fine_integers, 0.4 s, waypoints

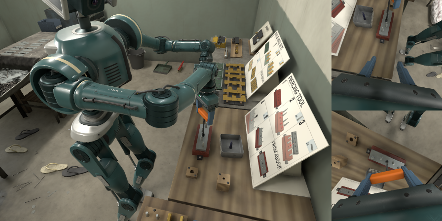R 451 36 977, 0 -2 -100, -60 80 -2, 79. L 419 261 965, 1 -57 -82, -100 0 -1, 58. Base. Camera 498 -650 1548, -23 75 -62, 97 25 -6
45051,3592,97723,9881,-29799,290,7923,41884,26081,96543,18710,-18832,5956,5787,0,0,0

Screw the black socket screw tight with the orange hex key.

45092,3615,97097,13397,-28411,308,6533,41893,26068,96570,18867,-18689,6024,5787,-39,-14,2
